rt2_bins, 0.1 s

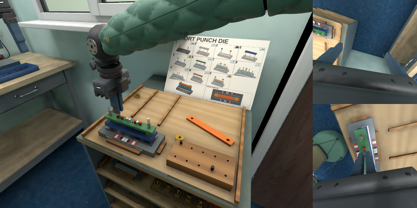R 650 111 129, 0 0 -100, 100 -9 0, 7. L 589 404 324, 0 0 -100, 0 100 0, 110. Base. Camera 309 -170 431, 76 32 -56, 37 -93 -3

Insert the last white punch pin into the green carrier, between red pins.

0 128 128 126 128 128 128 255 128 128 128 128 128 128 0 128 128 128
